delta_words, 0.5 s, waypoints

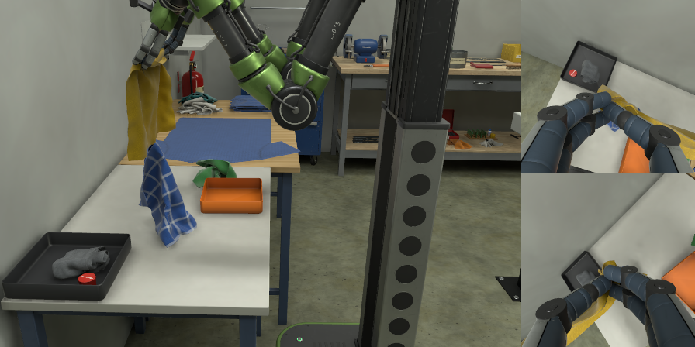R -270 166 1339, -51 86 1, 56 32 76, 0, tips 0 -5 145, 12 4 146, -12 5 147. L -271 166 1118, -51 86 0, -25 -15 96, 0, tips 0 3 143, 12 -5 145, -12 -3 147. Base. Camera 686, 0 37 93, 100 -1 0

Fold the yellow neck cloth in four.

R left 11 down 60 away 14 cw 1 tipright 2 open 1t500519489i500484492m500483491 L left 11 down 60 away 14 tipnear 3 cw 5 tipright 2t500483490i500514493m500516492 B500500500
